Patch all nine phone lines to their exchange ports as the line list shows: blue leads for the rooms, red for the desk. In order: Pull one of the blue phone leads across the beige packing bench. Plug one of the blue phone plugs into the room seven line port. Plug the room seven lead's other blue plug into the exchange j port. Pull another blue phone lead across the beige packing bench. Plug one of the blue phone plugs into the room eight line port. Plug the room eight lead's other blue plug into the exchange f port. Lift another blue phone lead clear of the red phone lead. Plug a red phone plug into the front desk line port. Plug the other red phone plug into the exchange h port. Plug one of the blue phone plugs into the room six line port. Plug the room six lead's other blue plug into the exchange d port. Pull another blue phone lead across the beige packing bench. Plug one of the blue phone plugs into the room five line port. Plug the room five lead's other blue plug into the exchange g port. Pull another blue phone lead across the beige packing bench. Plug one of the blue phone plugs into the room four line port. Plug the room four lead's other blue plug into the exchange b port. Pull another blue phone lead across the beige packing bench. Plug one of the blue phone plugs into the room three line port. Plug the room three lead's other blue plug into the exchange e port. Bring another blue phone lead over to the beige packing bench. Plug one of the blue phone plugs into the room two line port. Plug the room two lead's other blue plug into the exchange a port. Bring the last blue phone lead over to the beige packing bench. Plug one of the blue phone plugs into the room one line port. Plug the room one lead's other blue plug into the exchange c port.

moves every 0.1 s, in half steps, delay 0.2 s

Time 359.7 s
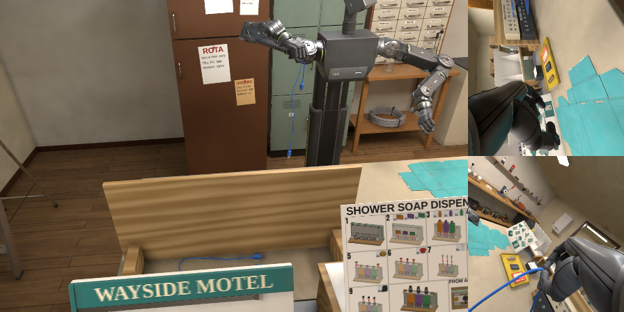C533 R570624621528591469561458433000t514533591i516544592m506538553r492536546l482535543e517612716 L723708605550568447573500568016t514480590i514441592m505463562r491466555l482467549e766660698

hold
hold
hold
hold
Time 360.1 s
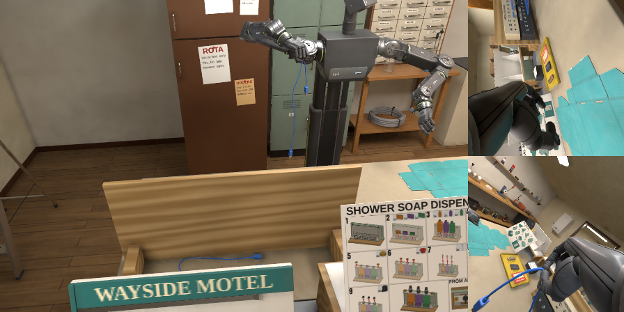C533 R570624621528591469561458433000t514533591i516544592m506538553r492536546l482535543e517612716 L723708605550568446573500568016t514480590i514441592m505463562r491466555l482467549e766660698

hold
hold
hold
Re496508498
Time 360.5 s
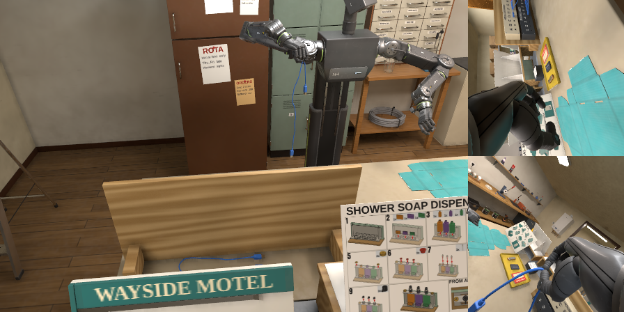C533 R570624621528591469561458433000t514533591i516544592m506538553r492536546l482535543e517612716 L723708605550568446573500568016t514480590i514441592m505463562r491466555l482467549e766660698

Re489526489
Re484540482
Re483548476
R500500500e487538476
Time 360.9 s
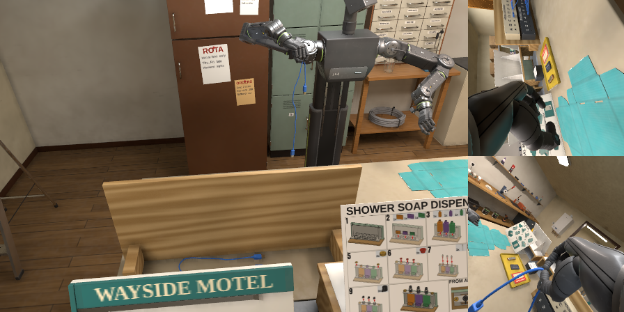C533 R570623621528591469561458433000t514533591i516544592m506538553r492536546l482535543e516616715 L723708605550568446573500568016t514480590i514441592m505463562r491466555l482467549e766660698

R501500494500502500500e491524479
R502500484498504500500e493514479
R503500474498506500500e496502471
R503500462498510500500e495502463
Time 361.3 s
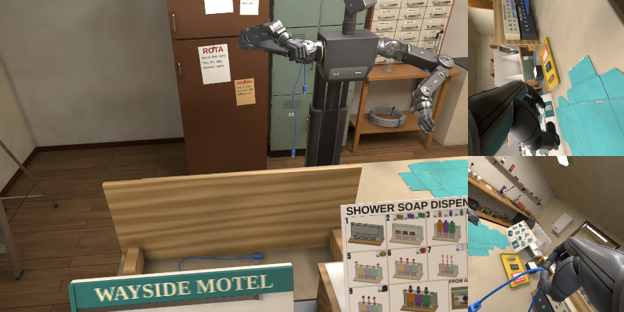C533 R570624620528591468560458433000t514533591i516544592m506538553r492536546l482535543e514621711 L723707605550568446573500568016t514480590i514441592m505463562r491466555l482467549e766660698

R505502448496512499500
R504502436494516499500
R506502424494518499500t502514491i502488492
R505504412494522499500t503516490i503486490
